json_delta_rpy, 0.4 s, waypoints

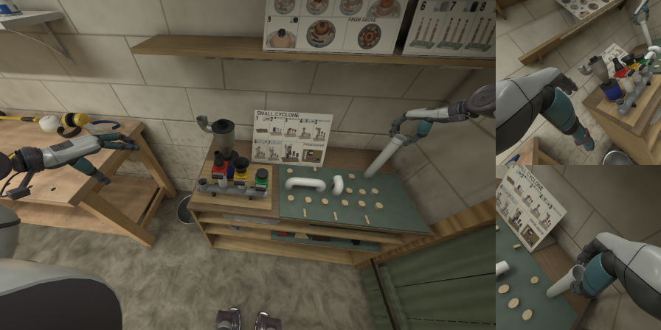R 749 -590 291, 1 0 -100, 92 39 0, 38, tips 21 30 153, 30 88 154, 5 88 154. L 445 481 335, 36 -20 -91, -79 45 -41, 119, tips 21 14 152, 30 -130 154, 6 -130 154. Base. Camera 122 8 754, 65 7 -76, 11 -99 0

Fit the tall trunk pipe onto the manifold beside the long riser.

{"right": {"position": {"x": -15.8, "y": 72.9, "z": 61.8}, "rotation": {"roll": -0.1, "pitch": 0.1, "yaw": 1.4}, "grip": 0.19, "thumb": {"thumb_x": 4.0, "thumb_y": 33.0, "thumb_z": -10.0}, "index": {"index_x": -0.8, "index_y": -23.7, "index_z": -6.6}, "middle": {"middle_x": 0.6, "middle_y": -10.2, "middle_z": -3.1}}, "left": {"position": {"x": -0.5, "y": 0.5, "z": -0.7}}, "base": {"forward": 0.0, "left": 0.1, "turn_left": 0.0}}
